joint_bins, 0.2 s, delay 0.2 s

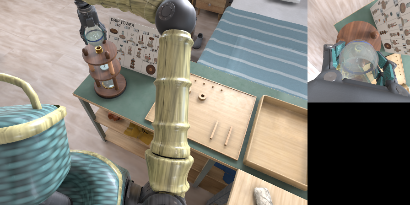R joints 123 7 59 75 129 78 33, 817 114 391, 0 0 -100, 37 -93 0, 81. Torso joints 688. Camera 0 -215 1065, 54 3 -84, 3 -100 -2

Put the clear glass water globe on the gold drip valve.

127 128 127 129 127 126 129 163 128
